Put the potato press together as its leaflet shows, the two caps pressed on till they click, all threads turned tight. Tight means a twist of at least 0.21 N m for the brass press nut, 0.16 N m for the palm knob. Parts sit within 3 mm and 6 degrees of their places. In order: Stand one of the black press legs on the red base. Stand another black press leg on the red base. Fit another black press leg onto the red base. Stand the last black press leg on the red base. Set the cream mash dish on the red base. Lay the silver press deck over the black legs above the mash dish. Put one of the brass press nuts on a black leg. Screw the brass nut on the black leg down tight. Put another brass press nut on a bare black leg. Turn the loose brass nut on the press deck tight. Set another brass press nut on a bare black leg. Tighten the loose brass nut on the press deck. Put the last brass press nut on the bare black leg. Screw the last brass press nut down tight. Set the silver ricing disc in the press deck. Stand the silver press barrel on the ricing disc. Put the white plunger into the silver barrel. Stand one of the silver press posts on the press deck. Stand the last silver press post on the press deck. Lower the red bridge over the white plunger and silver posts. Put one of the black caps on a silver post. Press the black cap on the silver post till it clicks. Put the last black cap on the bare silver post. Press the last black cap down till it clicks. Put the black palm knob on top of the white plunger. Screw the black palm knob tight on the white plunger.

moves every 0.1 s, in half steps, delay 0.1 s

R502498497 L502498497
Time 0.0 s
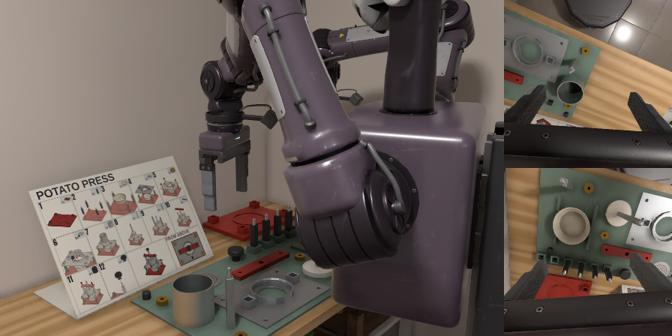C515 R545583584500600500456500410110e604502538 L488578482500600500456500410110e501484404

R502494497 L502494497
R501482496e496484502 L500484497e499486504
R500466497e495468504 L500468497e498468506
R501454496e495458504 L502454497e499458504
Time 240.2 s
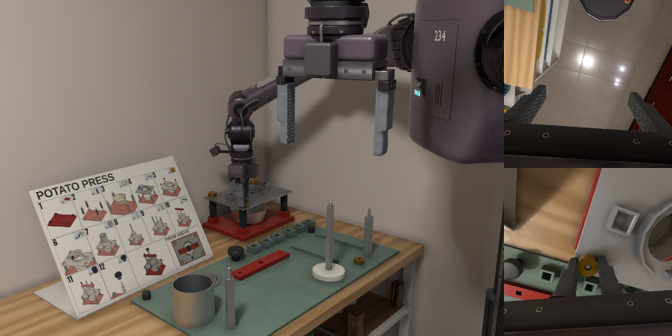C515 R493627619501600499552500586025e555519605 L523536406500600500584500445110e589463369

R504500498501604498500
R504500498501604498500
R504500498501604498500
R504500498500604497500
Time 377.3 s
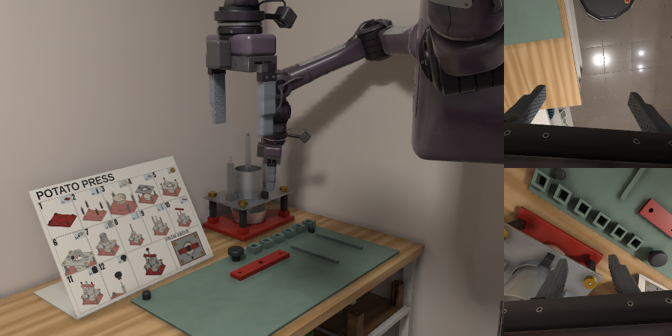C515 R513615610494600506497506400053e582512608 L496536439500600500557500418110e542462379

R503554411499458494500
R503556414498458496500
R505560417496460495500
R504556426496464495500
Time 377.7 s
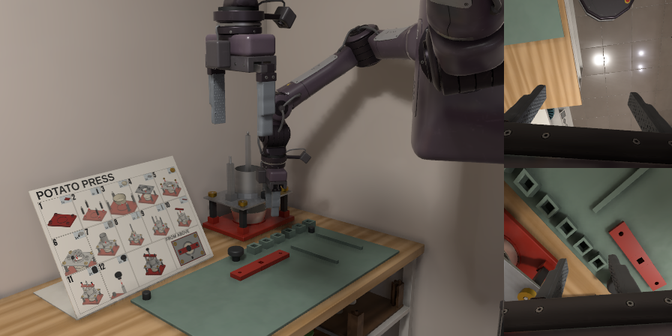C515 R513628591497600503529503404053e573516604 L495536438500600500557500418110e542462379

R502550435497468498500
R504540451498474499500
R503528468498482499500
R502514484
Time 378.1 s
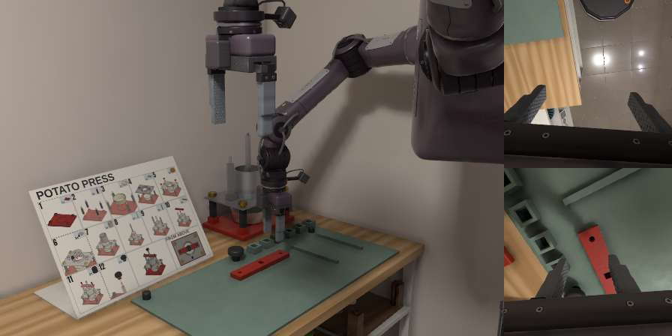C515 R513639578500600500551501414053e566521600 L495536438500600500557500418110e542462379

hold
R503498500500500500500
hold
hold
hold
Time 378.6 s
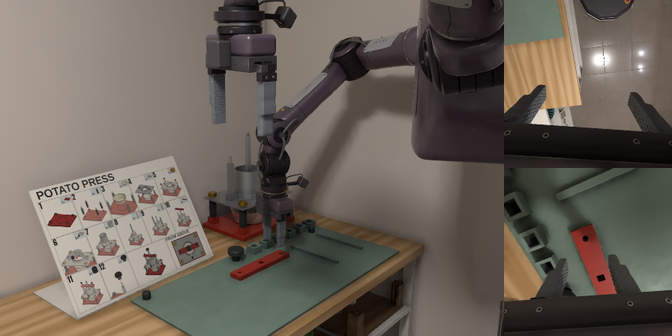C515 R514640577500600500551500414053e566521599 L496536438500600500557500418110e542462379

R502500501
R499500504
hold
hold
hold
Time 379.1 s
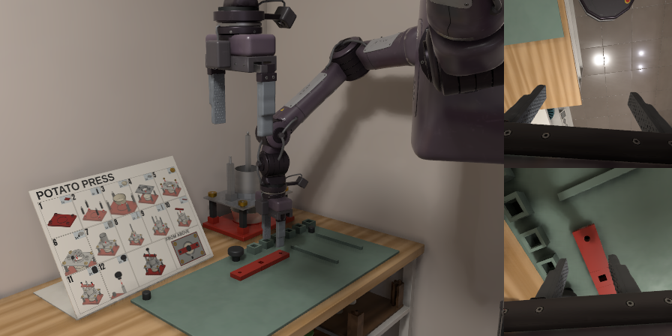C515 R513640578500600500551500414053e566522599 L495536438500600500557500418110e542462379

B498497507
B494489521
B489480539
B486473553
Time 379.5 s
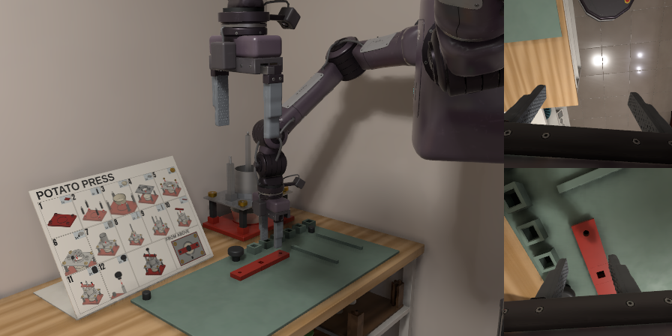C515 R510640575500600500557500418053e562521600 L501537434500600500562500421110e552462379

B484470559
B484470558
B486475550
B491482537
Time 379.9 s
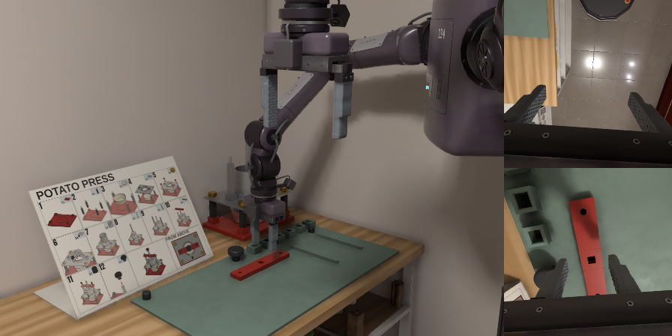C515 R506640568500600500571500429053e551521601 L523536429499600500575500434110e580462382

B496491518
hold
hold
hold
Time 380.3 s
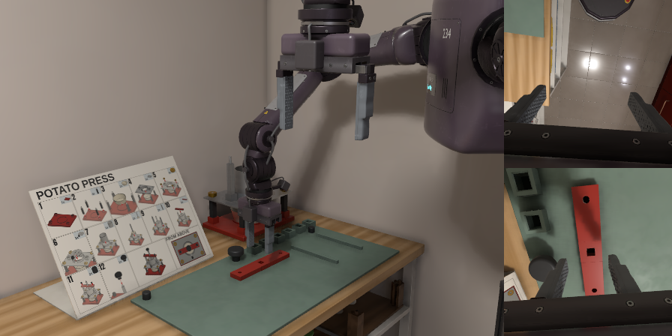C515 R503640567500600500572500431053e549522601 L522537427500600500576500436110e584462383

hold
hold
hold
hold
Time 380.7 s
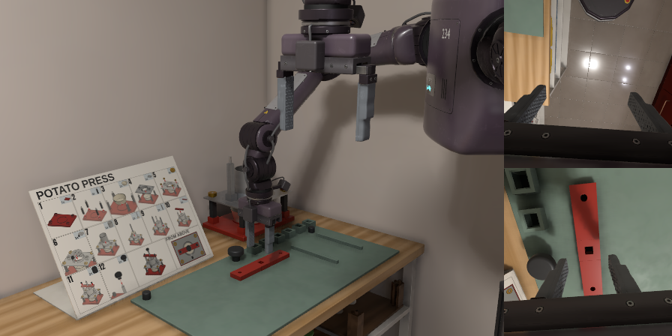C515 R504640567500600500572500431053e549521601 L524536427500600500576500435110e584462382

hold
hold
R504510498
R506524499
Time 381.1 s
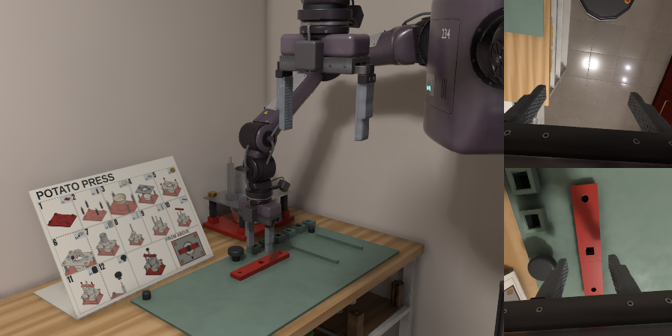C515 R504641567500600500572500431053e549522601 L523536427500600500576500436110e584462383

R506534499500498500500
R506540499
R503536500
R503528500
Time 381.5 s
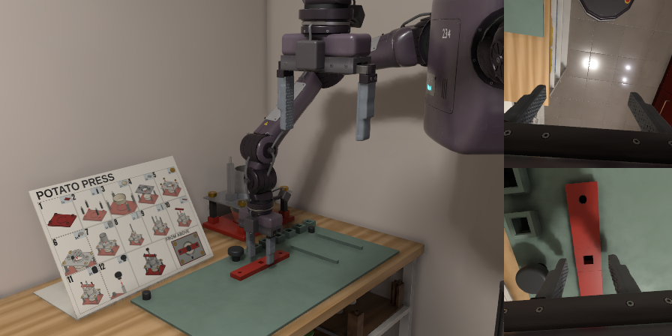C515 R505649567500600500573500431053e548527598 L524536428500600500576500436110e584462383

R503514500
hold
hold
R502498501500500500460
R502498501500500500460
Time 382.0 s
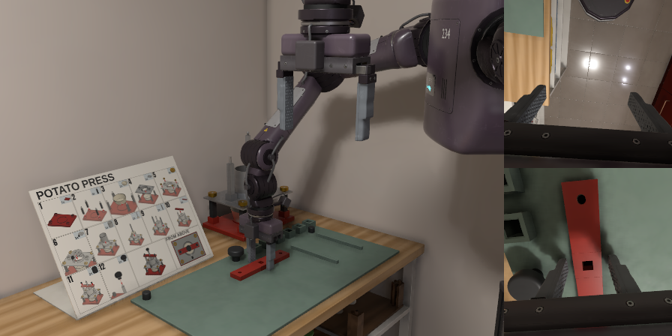C515 R505651567500600500573500431053e548528597 L524536428500600500576500436110e584462383

R503498500500500500460
hold
hold
R502498501500500500460
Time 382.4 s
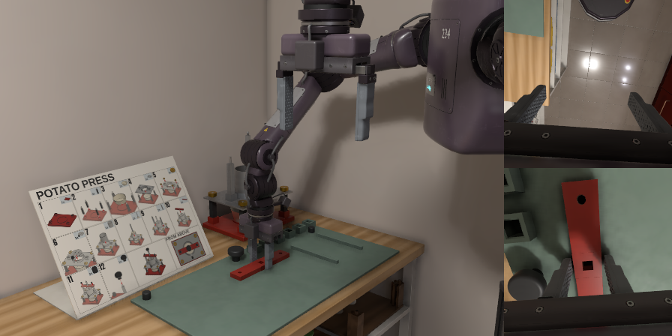C515 R505651566500600500573500431035e548528598 L523536428500600500576500436110e584462383

R502498501500500500490
R502498501500500500490
R501498498500500500490
hold
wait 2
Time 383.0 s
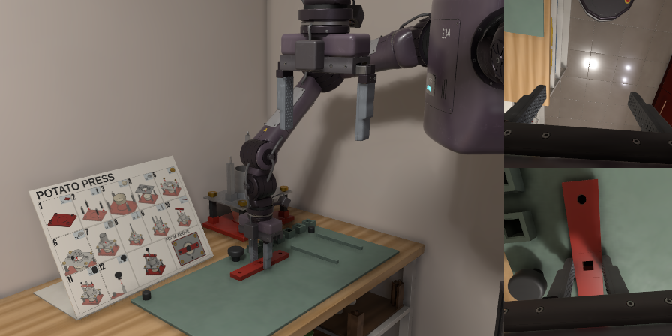C515 R505651566500600500573500431035e548528597 L523536428500600500576500436110e584462383

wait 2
R502486501
R502470504
R502456511
R500446520e509468521
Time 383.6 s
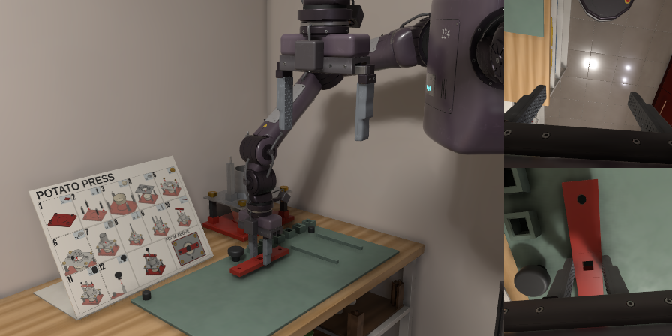C515 R504646568500600500573500431035e549525600 L523536428500600500576500436110e584462383

R499434532e514460525
R498426543e522456531
R497422552e530456534
R498422560500500500500e531458532
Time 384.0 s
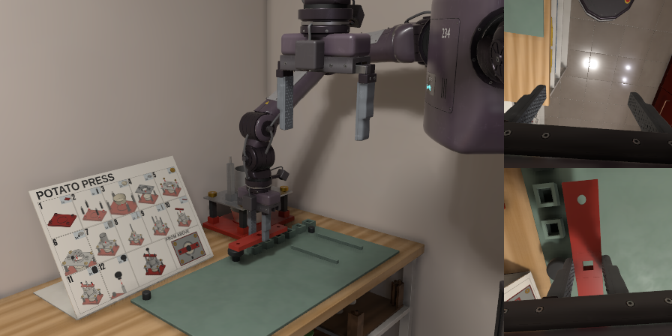C515 R503629578500600500573500431035e555516608 L523536428500600500576500436110e584463383

R494418563
R497418562
R495420561
R494420563
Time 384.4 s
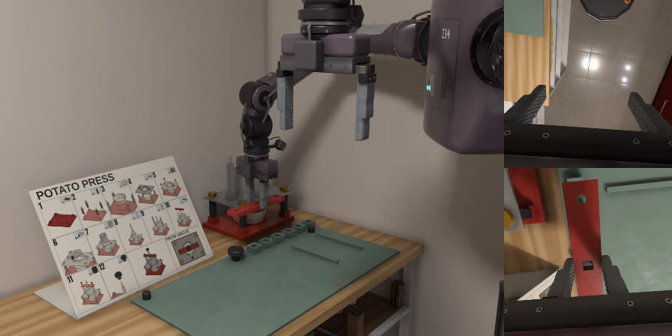C515 R502613590500600500573500431035e563508614 L524536428500600500576500436110e584462383

R496420564
R496420564
R496422564
R495422565
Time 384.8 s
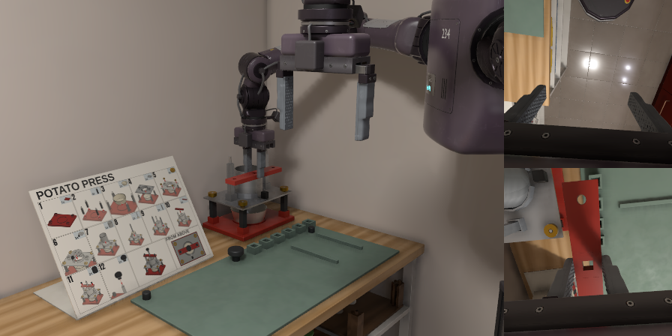C515 R500594607500600500573500431035e570503618 L523536428500600500576500436110e584462383

R496422566e507474500
R495424565e502472497
R494434563e495478494
R497444555e489482492
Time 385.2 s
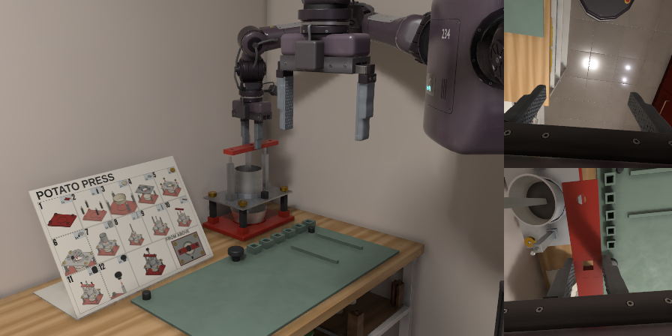C515 R499579621500600500573500431035e572498618 L523536428500600500576500436110e584462383

R498458543e487484491
R498472530e487488491
R500484517e489490492
hold
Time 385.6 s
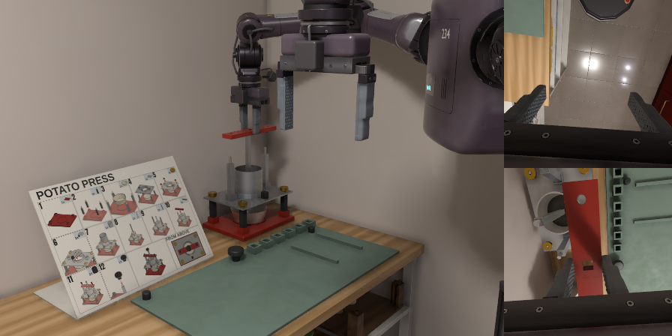C515 R498575627500600500573500431035e571495617 L523536428500600500576500436110e584462383

hold
R504496495
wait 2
R504496495
R505496494
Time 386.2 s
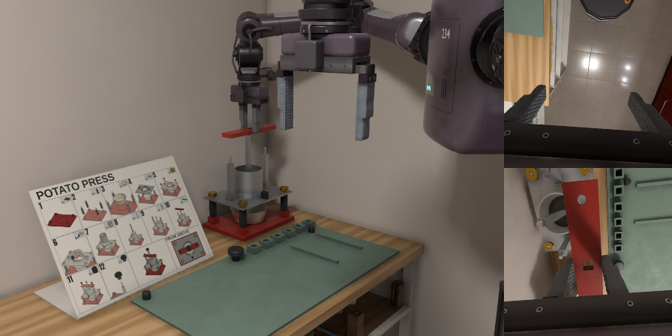C515 R498575627500600500573500431035e571495617 L523536428500600500576500436110e584462383

hold
hold
hold
R501498513
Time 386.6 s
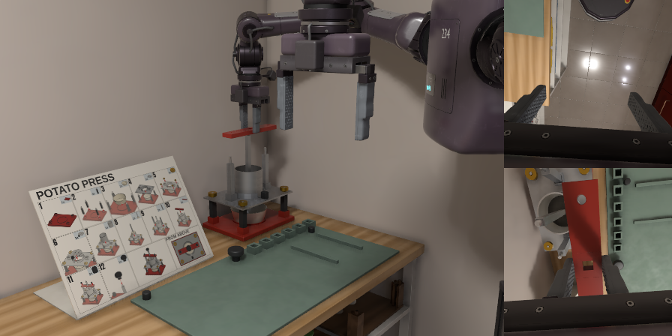C515 R498575627500600500573500431035e571495617 L524536428500600500576500436110e584462383

R501498530
R499500546
R498500558
R499500559502500501500
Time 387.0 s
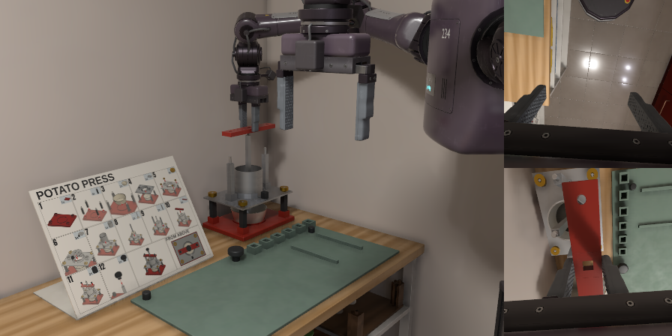C515 R498575637500600500573500431035e567496615 L523536428500600500576500436110e584462383

R499498553
R500498542
R498496526
R502496511
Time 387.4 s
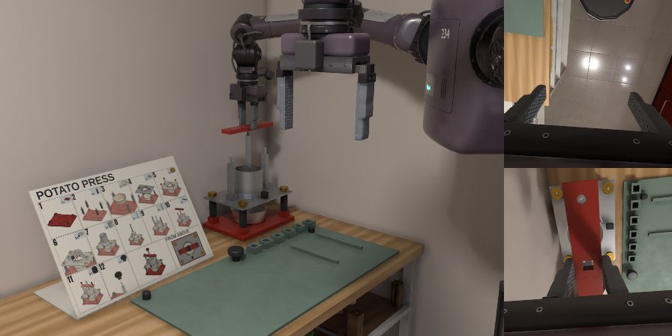C515 R496576647500600500573500431035e562497612 L523536428500600500576500435110e584462382

hold
hold
hold
hold
hold
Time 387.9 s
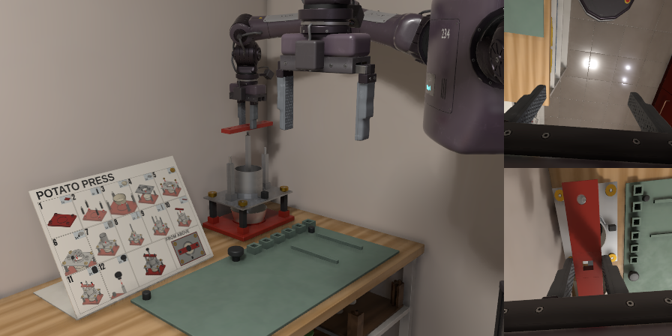C515 R497576647500600500573500431035e562497612 L524536428500600500576500436110e584462383

R504498495501500498500
R505502496
R505506496
R505508496
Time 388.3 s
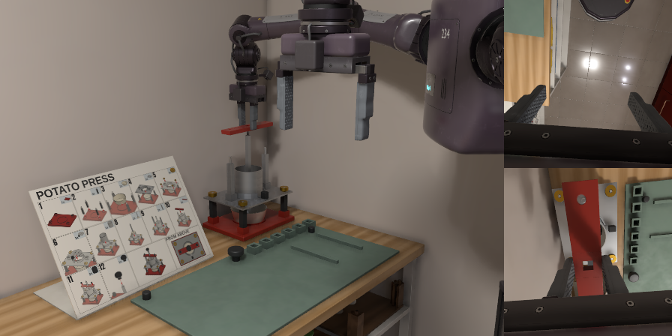C515 R497577647501600501573500431035e561497612 L523536428500600500576500436110e584462383

R505506496
R505506496
R502508497
R502508497
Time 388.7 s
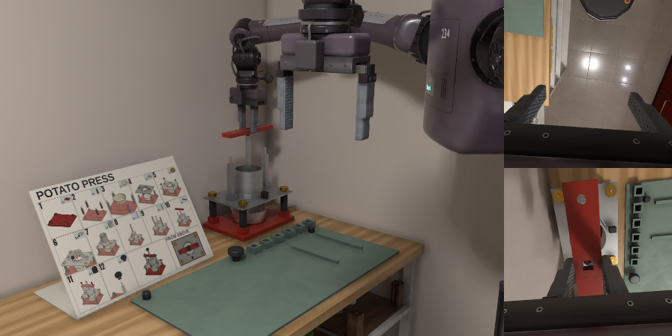C515 R497579647501600501573500431035e561498612 L524536428500600500576500435110e584462383

R504508495
R504506495
R505506496
R505508496
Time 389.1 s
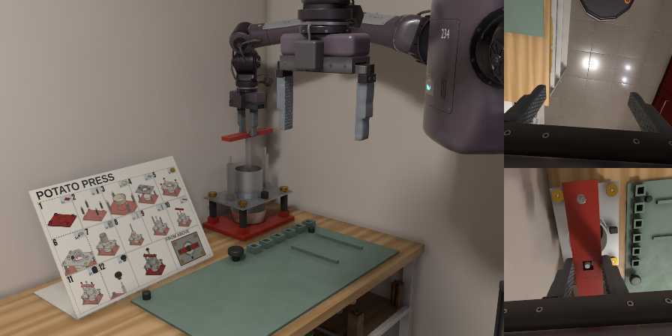C515 R497582647500600501573500431035e561499612 L523536428500600500576500436110e584462383

R505508496
R504508495
R502508497
R502506497
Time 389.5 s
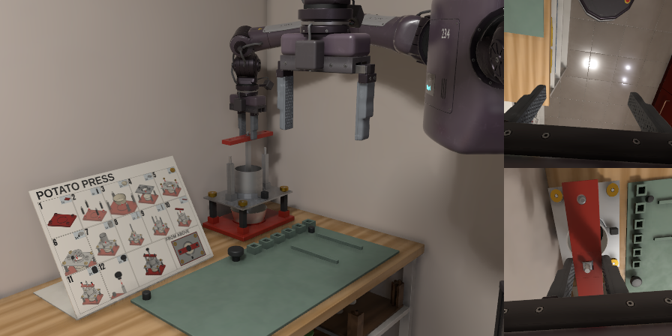C515 R497584647501600501573500431035e561501612 L523536428500600500576500435110e584462383

R505506496
R505508496
R505508496
R505506496
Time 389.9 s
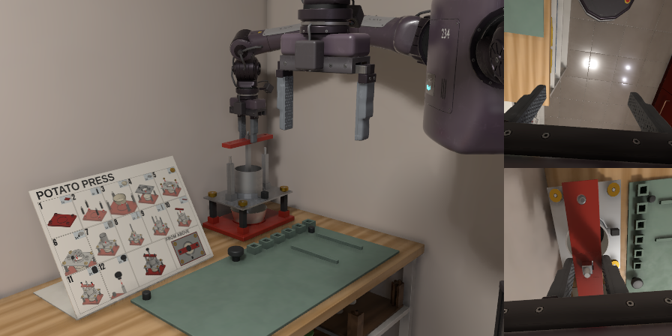C515 R497587647501600501573500431035e561502612 L523536428500600500576500436110e584462383

R504506495
R504508495
R505508496
R505508496
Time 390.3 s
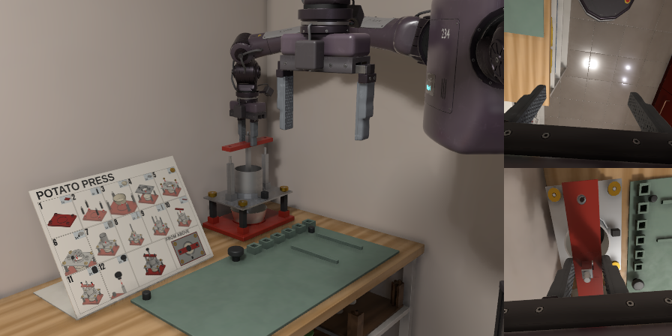C515 R497589647500600501573500431035e561503613 L523536428500600500576500436110e584462383

R505506496
R504506498
R504508498
R504508495
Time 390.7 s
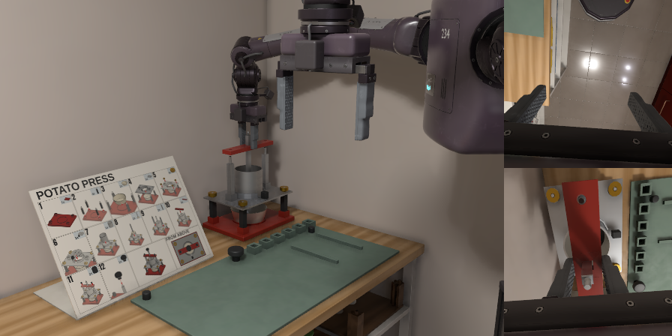C515 R497592647500600501573500431035e561504613 L523536428500600500576500436110e584462383

R504506495
R504506495
R504508495
R505508496
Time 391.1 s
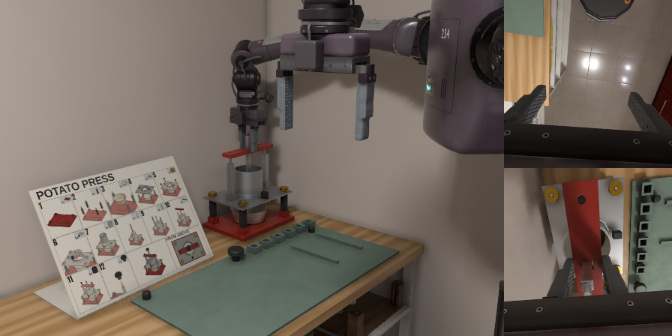C515 R497594647501600501573500431035e561505612 L523536428500600500576500436110e584462383

R504506498
R504506498
R504508495
R504508495
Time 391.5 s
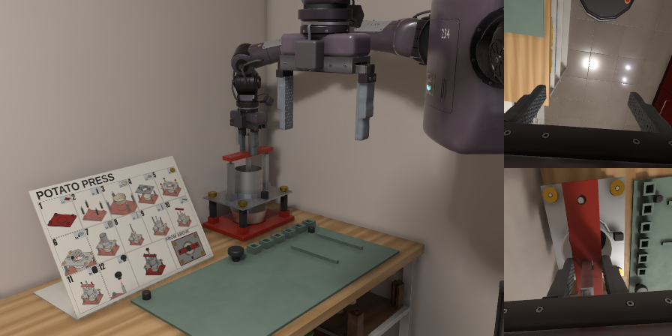C515 R497597647500600501573500431035e560506612 L523536428500600500576500436110e584462383

R504508495
R505506496
R505506496
hold
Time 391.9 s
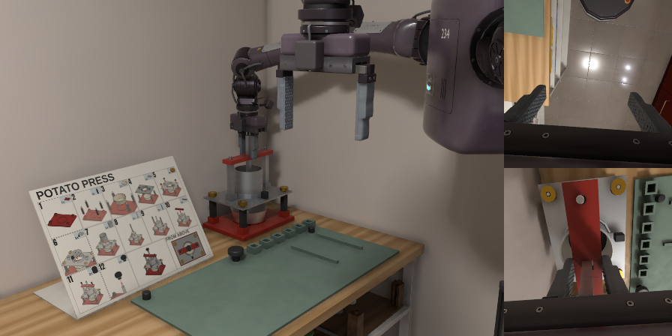C515 R497599647500600500573500431035e560507612 L523536428500600500576500436110e584462383

hold
hold
R504498498
R504498498500500500519
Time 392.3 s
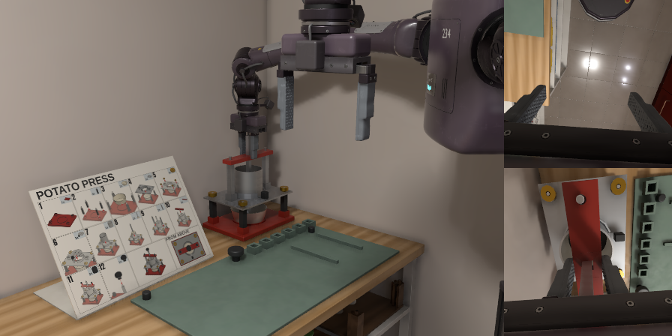C515 R497599647500600500573500431035e560507612 L523536428500600500576500436110e584462383

hold
hold
hold
hold
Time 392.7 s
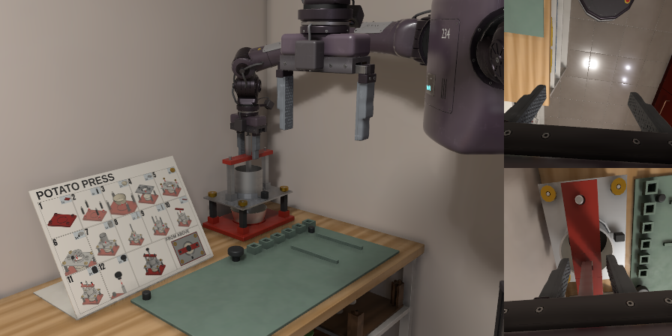C515 R497599647500600500573500431054e560507612 L524536428500600500576500436110e584462383

hold
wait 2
R502482497
R500468493500500500497e493482493
R491462481
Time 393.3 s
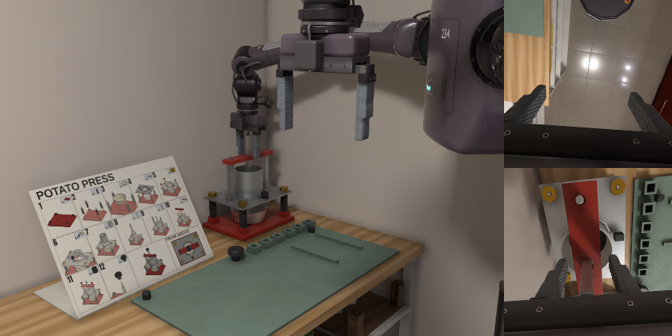C515 R497596647500600500573500431054e560505612 L523536428500600500576500436110e584462383

R477464466499500502500
R459472448496498502500
R448482432492498504487
R441490421491498506500
